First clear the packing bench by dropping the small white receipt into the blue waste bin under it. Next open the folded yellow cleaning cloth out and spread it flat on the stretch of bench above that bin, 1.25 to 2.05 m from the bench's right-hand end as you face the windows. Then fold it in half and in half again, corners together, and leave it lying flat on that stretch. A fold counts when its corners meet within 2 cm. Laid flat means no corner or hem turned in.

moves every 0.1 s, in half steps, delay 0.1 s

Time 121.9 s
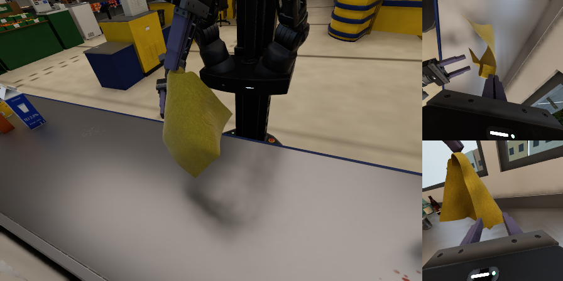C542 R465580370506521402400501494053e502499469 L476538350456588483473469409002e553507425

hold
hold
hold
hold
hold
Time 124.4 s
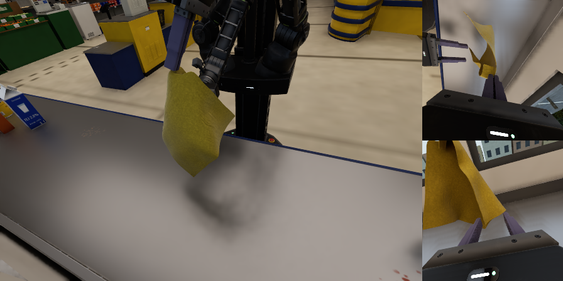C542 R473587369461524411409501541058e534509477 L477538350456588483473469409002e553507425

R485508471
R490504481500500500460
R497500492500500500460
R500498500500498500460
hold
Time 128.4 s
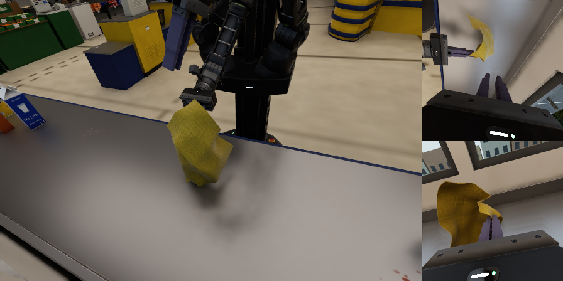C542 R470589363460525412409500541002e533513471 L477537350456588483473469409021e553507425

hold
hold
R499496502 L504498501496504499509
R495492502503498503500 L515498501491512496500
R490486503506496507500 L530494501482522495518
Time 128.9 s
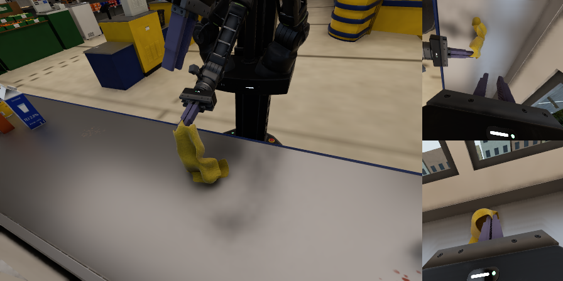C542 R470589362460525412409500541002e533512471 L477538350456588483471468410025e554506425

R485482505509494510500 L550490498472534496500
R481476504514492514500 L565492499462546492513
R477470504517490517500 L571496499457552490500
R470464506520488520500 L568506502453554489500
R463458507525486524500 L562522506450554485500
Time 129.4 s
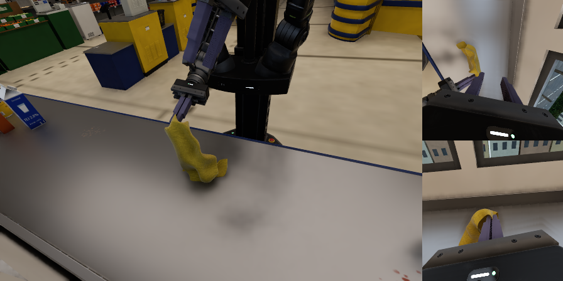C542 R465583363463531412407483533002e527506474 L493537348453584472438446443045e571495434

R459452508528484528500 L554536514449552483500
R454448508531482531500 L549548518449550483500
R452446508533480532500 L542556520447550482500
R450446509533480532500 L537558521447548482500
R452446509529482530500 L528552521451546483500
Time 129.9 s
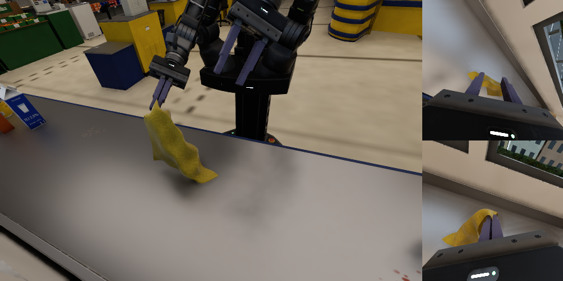C542 R452570364467546417413451508002e511493482 L507549352448573456417446508045e592488447

R459452508526484527500 L511542521456540487500
R464458505525486524500 L497536520459536491500
R468466505520488520500 L492530516466530494500
R478474507514492514500 L489520513476522495500
R485480505509494510500 L487512512480516497500
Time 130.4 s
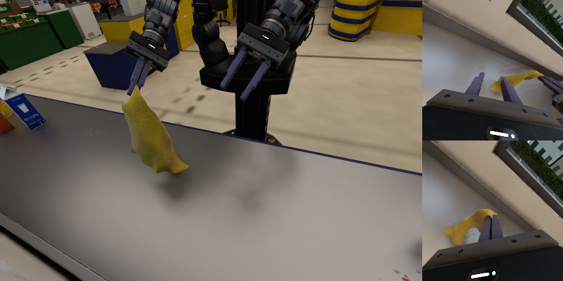C542 R442558366466556425427434483002e491487490 L508560356438560449423465553045e598488453

R488482504507494509500 L487510512482514497500
R485484505509494510500 L487512512484514498500
R486482503509494510500 L485512511484516498500
R486482503509494510500 L485510511483516500500
R485480505511494511500 L485512511481516499500
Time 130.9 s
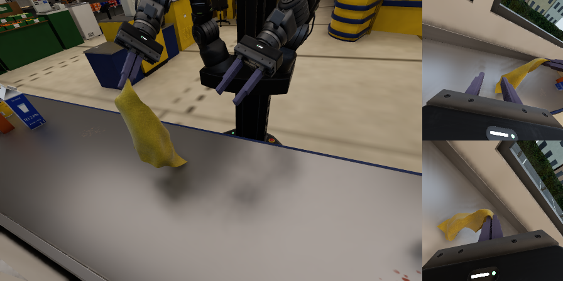C542 R438554366465559428435429473002e484486493 L504563359432553449430477568045e599488452

R483478506511494511500 L483512511479516499500
R483478506511492511500 L482512513479516499500
R483478504510492512500 L482512514479516499500
R481478506512492513500 L482512513479518499500
R476474506515492516500 L483512511479516499500
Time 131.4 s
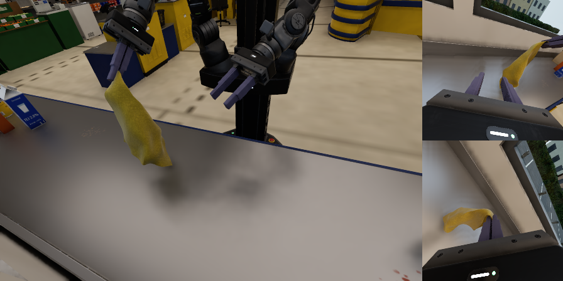C542 R433548367463563432445426461002e479486494 L499567362425545451442491581045e598490448

R472468506517490517500 L486510510483514500500
R474470505517490517500 L493504508489508500500
R479476505514492514500
R486482503509494510500
R490488503504496506500
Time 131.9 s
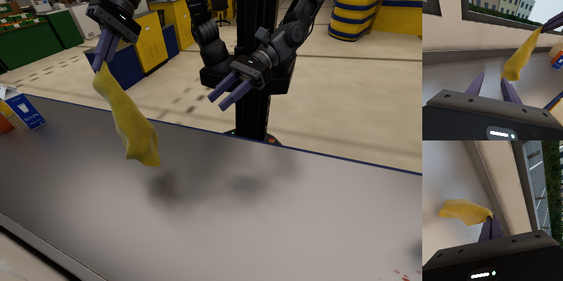C542 R426541368459567438460426446002e476487492 L497569363422540453448500586045e597491444

R497494503
hold
hold
R501498503502500501500
hold
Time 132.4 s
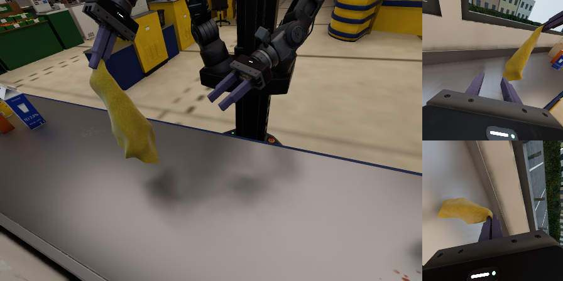C542 R426541368459567439462426445002e476488492 L497569363422540453448500586045e597491444

hold
hold
hold
hold
hold
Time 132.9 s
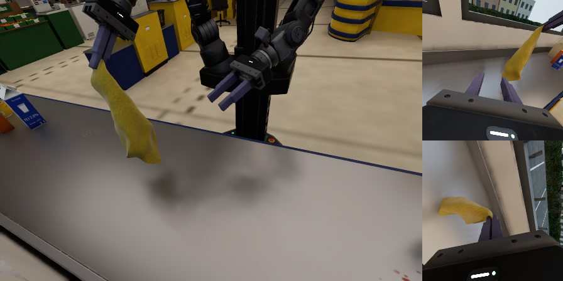C542 R426541368458567439462426444002e476488492 L497569363422540453448500586045e597491444

hold
hold
hold
hold
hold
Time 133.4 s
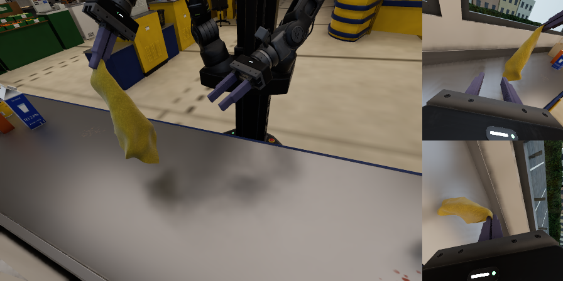C542 R426540368458567439462426444002e476488492 L497569363422540453448500586045e597491444

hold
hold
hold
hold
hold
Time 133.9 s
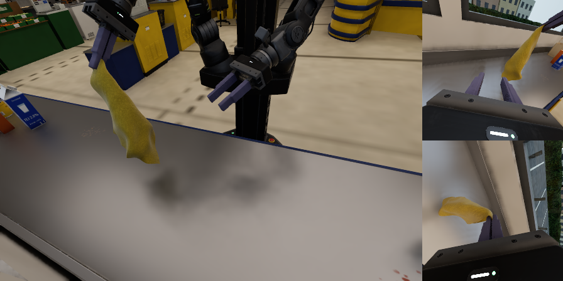C542 R426540368458567439462426444002e476488492 L497569363422540453448500586045e597491444

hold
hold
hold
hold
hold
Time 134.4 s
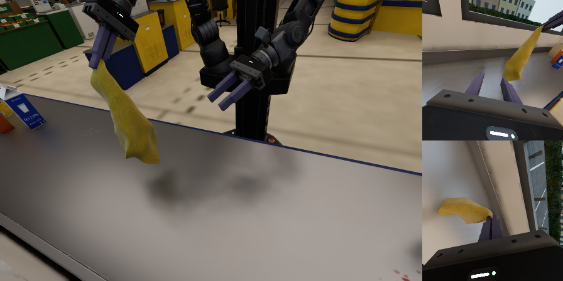C542 R426540368458567439462426444002e476488492 L497569363422540453448500586045e597491444

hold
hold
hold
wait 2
R501498503499504497500
R504498501498506495500
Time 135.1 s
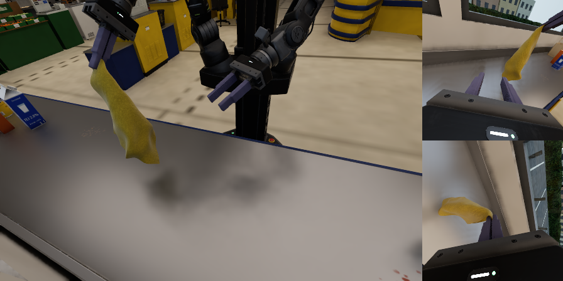C542 R426541368458568439461426445002e476488492 L497569363422540453448500586045e597491444

R508496501497510492500
R511496500497514490500
R515498499497520486500
R518498498494524483500
R522496498493528478500
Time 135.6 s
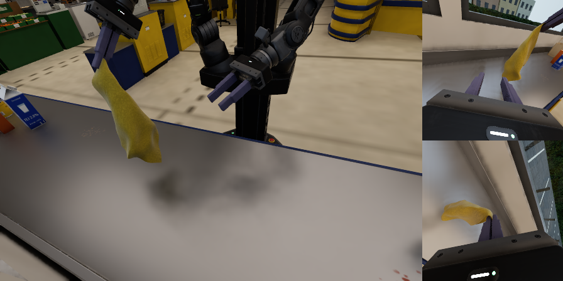C542 R428540368457570443447429453002e478488489 L497569363422540453448500586045e597491444

R524498498492534476500
R527498497491538473500
R529496496492540471500
R529496496492540469500
R529498496491540469500
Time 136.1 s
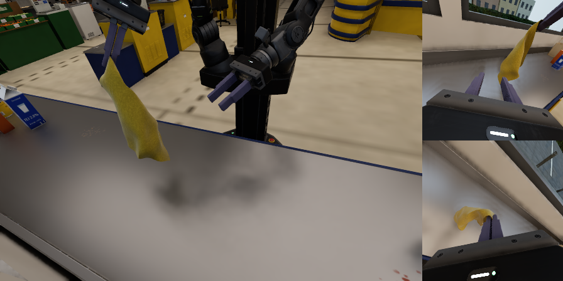C542 R435540366457577452419444482002e483490482 L497569363422540453448500586045e597491445

R529498496491540469500
R531496497491540469500
R532496495491540469500
R532496495491540469500
R530498494490540470500
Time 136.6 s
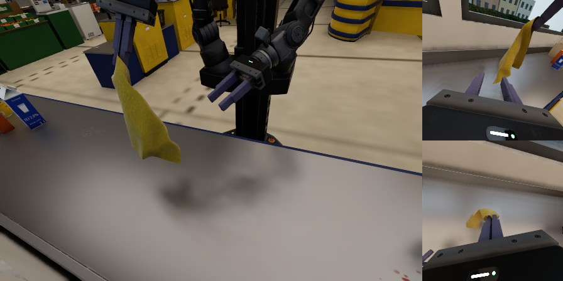C542 R444539364465585460407471521002e487494474 L497569363422540453448500586045e597491445

R529496496490540470500
R529496496492538471500
R527496497493534474500
R523496496494530476500
R520496497493526480500
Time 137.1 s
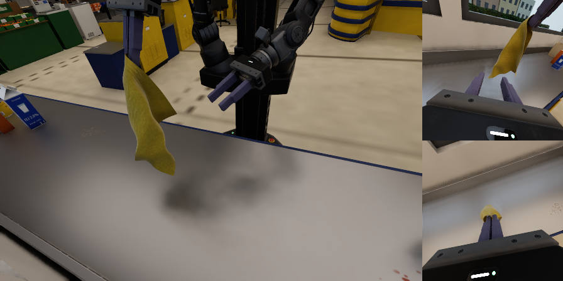C542 R452539362475590464416498554002e487499467 L497569363422540453448500586045e597491445

R516498497493520485500
R515496499496516488500
R510498502497512490500
R504498500498508493500
R501498503
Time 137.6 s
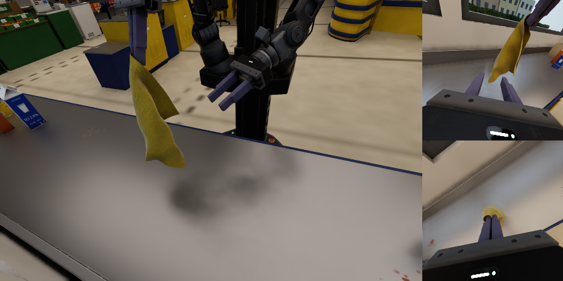C542 R456538361480591465427510567002e487501465 L497569363422540453448500586045e597491445

hold
R501498503
hold
hold
hold
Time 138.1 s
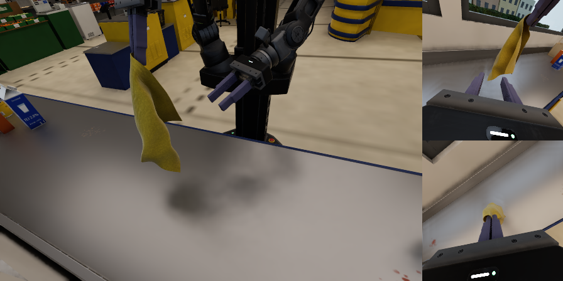C542 R456538361481592465427510568002e486502464 L497569363422540453448500586045e597491445

R499498504498502499500
hold
R500498504500500500500
hold
R499500502
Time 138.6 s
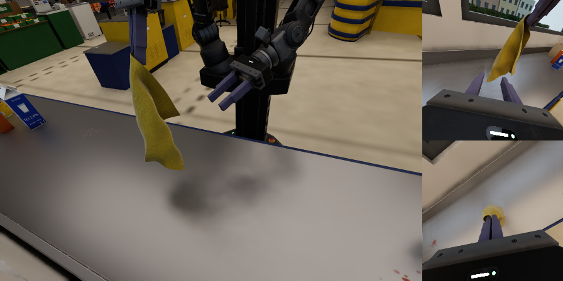C542 R456538361481592465428511568002e486501464 L497569363422540453448500586045e597491445

hold
hold
hold
hold
hold
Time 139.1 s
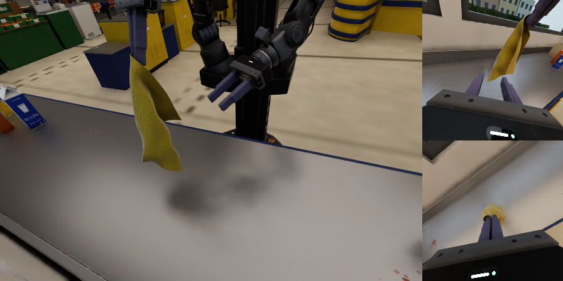C542 R456538361481592465428511568002e486502464 L497569363422540453448500586045e597491445

hold
hold
hold
hold
hold
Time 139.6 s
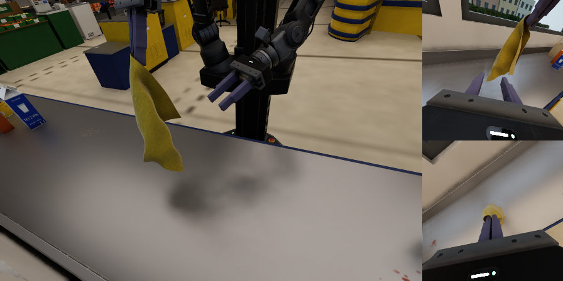C542 R456538361481592465428511568002e486502464 L497569363422540453448500586045e597491445

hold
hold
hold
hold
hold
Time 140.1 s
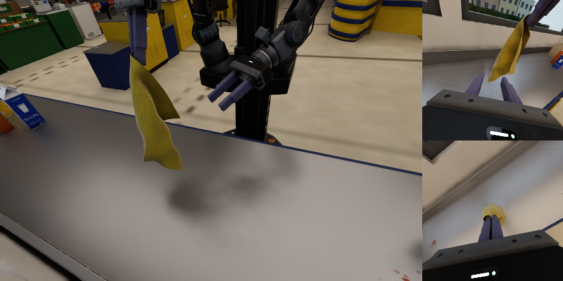C542 R456538361481592465428511568002e486502464 L497569363422540453448500586045e597491445

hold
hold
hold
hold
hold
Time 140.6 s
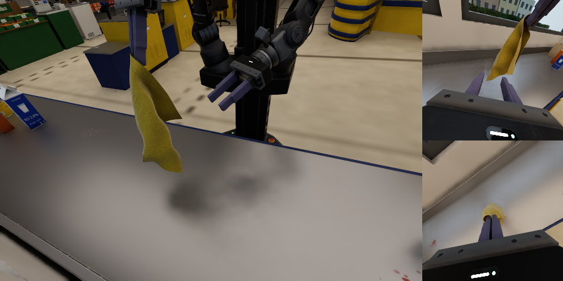C542 R456538361481592465428511568002e486502464 L497569363422540453448500586045e597491445

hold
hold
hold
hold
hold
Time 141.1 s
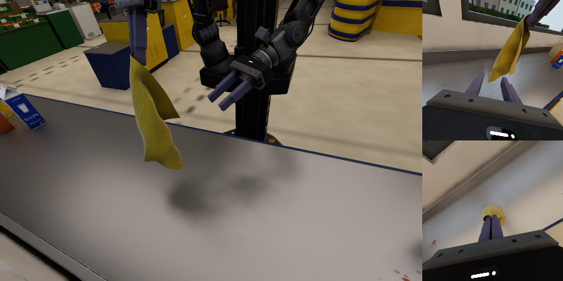C542 R456538361481592465428511568002e486502464 L497569363422540453448500586045e597491445

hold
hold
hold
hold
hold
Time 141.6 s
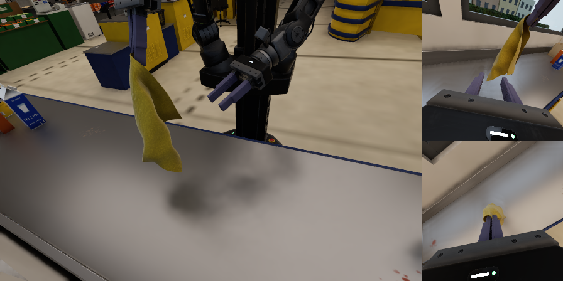C542 R456538361481592465428511568002e486502464 L497569363422540453448500586045e597491445

L488502504499510502500
L474508505499522504497e500520461
L462514505499534508500
L450518507498546512500
L444520511497554514500
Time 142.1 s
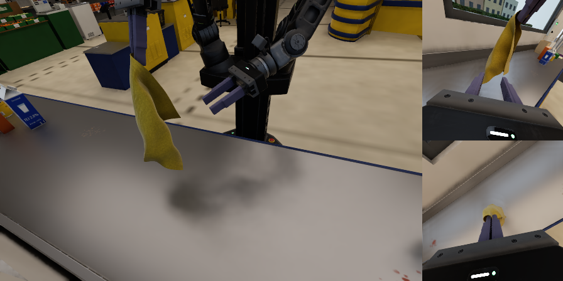C542 R456538361481592465428511568002e486502464 L490571364412536469466499594045e596495437

L446522514497554514500
L448522514498546512500
L446522514496536509500
L442518512498522506500
L443514510499510502500
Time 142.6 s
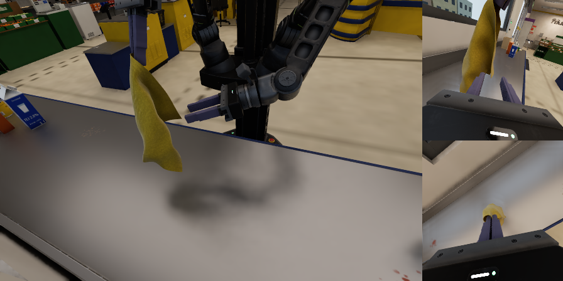C542 R456538361481592465428511568002e486502464 L475578366404526508508500600042e588511415

L454510508
L470506506498498499460
L485502505500498500460
L497500503500500500460
hold
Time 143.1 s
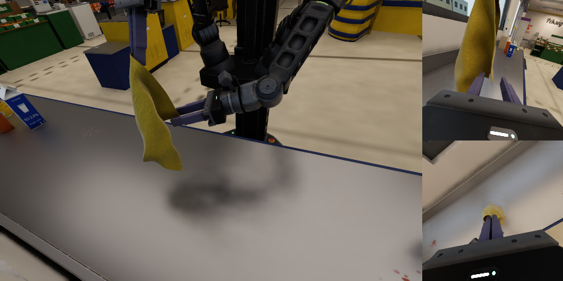C542 R456538361481592465428511568002e486502464 L466581368404526510511500599042e582516411

L499498502500500500460
hold
hold
hold
hold
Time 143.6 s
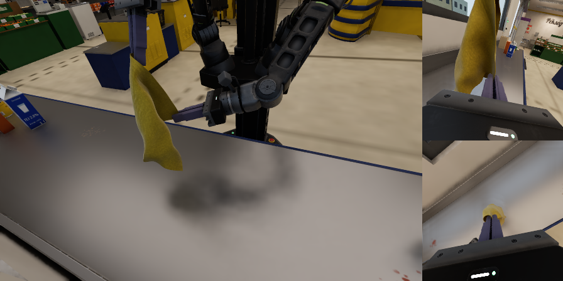C542 R456538361481592465428511568002e486502464 L466580367404526511511500599002e581516411

hold
hold
hold
hold
hold
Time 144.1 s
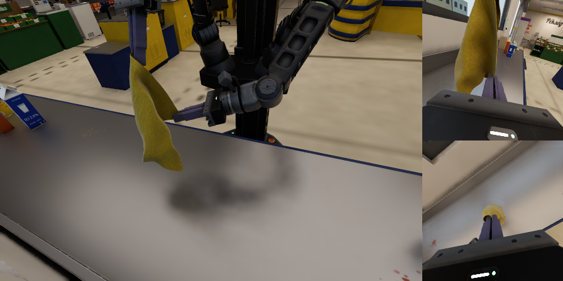C542 R456538361481592465428511568002e486502464 L466580367404526511511500599002e581516411

hold
hold
hold
hold
hold
hold
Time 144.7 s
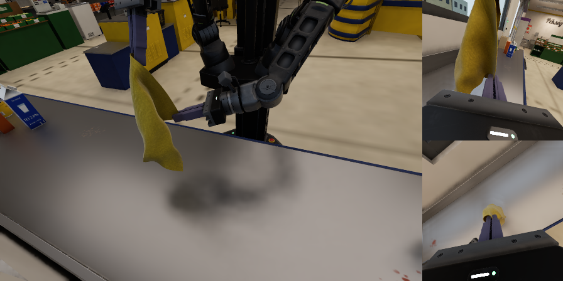C542 R456538361481592465428511568002e486502464 L466580367404526511511500599002e581516411

R496498505500496504500 L504496500496498499500
R493500508501490509500 L507494498493498495500
R487500512501482513500 L512492496488498491500
R480500514504474519500 L517490494483498487500
R474502518506466524500 L524488492477496483500
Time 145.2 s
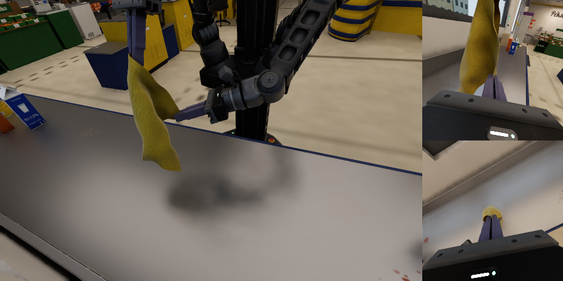C542 R454539362477590464420504560002e487500467 L468579366405531507509506599002e582514413

R469504520506458528500 L528486487474496479500
R466504521505454532500 L528480487472496479500
R466506521506452534500 L527476485470496478500
R466506521506452534500 L525470484470494478500
R464508521506452534500 L522466483471494476500
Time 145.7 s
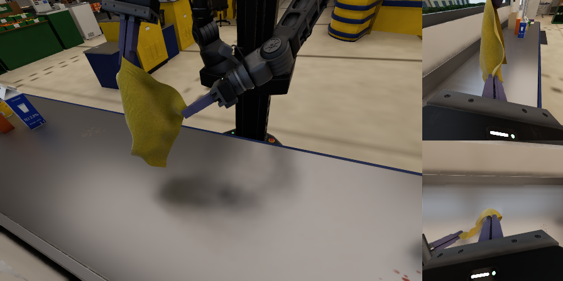C542 R445541367468585457406475522002e485493477 L476574362413549493509530595002e584503422

R464512523506454534500 L518462486471496476500
R464514523506452534500 L515458484468496477500
R466514521507452533500 L511458487470494478500
R466516521509454533500 L506458489470494478500
R464520523508454535500 L502462490470494478500
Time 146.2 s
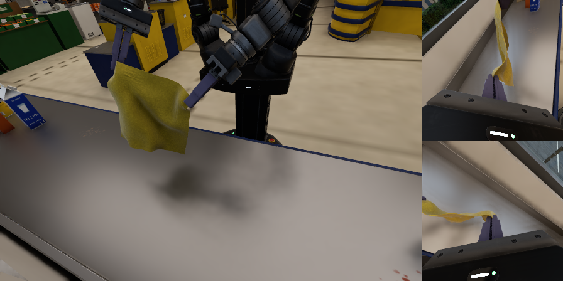C542 R435544372464576447419446478002e479488491 L480564358426561473514553584002e583494435

R464520521506452534500 L497464492470494478500
R466520521505452532500 L491468495470496478500
R469520520506456530500 L489470496472496479500
R474518518505464526500 L490476498475496482500
R480516514505470521500 L494480500480496486500
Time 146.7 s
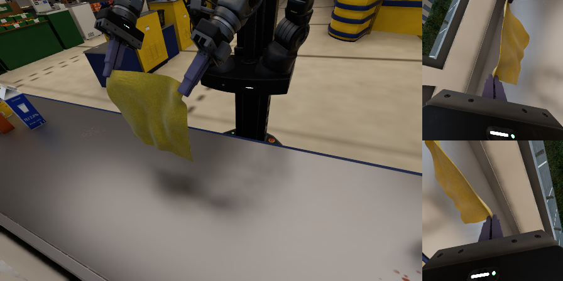C542 R426551378467569436455429446002e470487501 L478555355440565453523570568002e577489445

R486510510503478516500 L496486500487496489500
R491504507502486511500 L498490499492498493500
hold
L504498501498500499500
hold
